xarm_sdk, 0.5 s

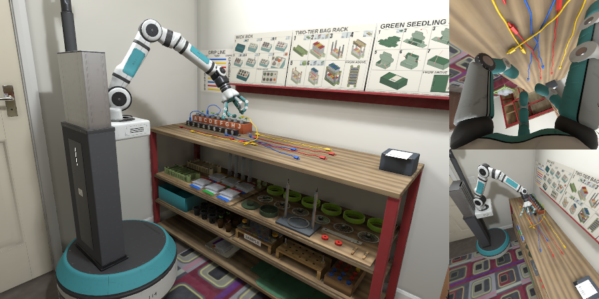R 581 -327 941, 13 -54 -83, 19 -81 55, 40, tips 0 -28 133, 113 -37 129, 16 22 132, -17 22 133, -113 -37 129. Base. Camera -622 -1312 1173, 71 65 -27, 68 -74 2
arm.set_servo_cartesian([581.4, -327.1, 940.8, 146.3, -0.3, 13.2])
arm.set_gripper_position(215)
arm.move_thumb(0.0, -28.1, 132.9)
arm.move_index(113.1, -36.9, 128.9)
arm.move_middle(16.4, 22.4, 132.3)
arm.move_ring(-16.9, 22.4, 132.7)
arm.move_little(-113.3, -36.5, 128.7)
base.move(0.0, 0.0, 0.0)

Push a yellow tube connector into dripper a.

arm.set_servo_cartesian([571.9, -353.6, 924.6, 158.1, -8.9, -15.9])
arm.set_gripper_position(214)
arm.move_index(113.7, -37.4, 128.2)
arm.move_middle(16.3, 22.3, 132.4)
arm.move_ring(-16.9, 22.2, 132.7)
arm.move_little(-114.2, -37.0, 128.0)
base.move(0.0, -0.1, 0.0)
